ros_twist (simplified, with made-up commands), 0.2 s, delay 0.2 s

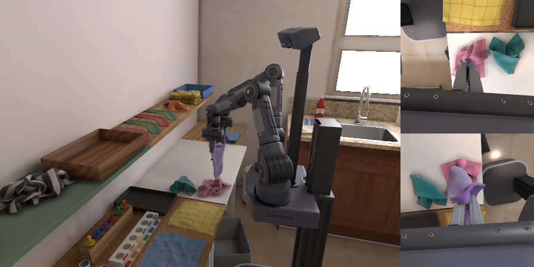R 334 -340 1070, 0 0 -100, -99 12 0, 6. L 372 -153 1054, 1 1 -100, 98 -19 1, 3. Base. Camera 178 1324 1670, 17 -93 -33, -98 -18 1

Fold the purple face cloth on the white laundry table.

right_twist: {linear: {x: -0.003, y: -0.003, z: -0.001}, angular: {x: 0.00, y: 0.00, z: 0.00}}
right_gripper: {position: 0.006}
left_twist: {linear: {x: 0.000, y: 0.000, z: 0.000}, angular: {x: 0.00, y: 0.00, z: 0.00}}
left_gripper: {position: 0.000}
cmd_vel: {linear: {x: 0.000, y: 0.000}, angular: {z: 0.00}}
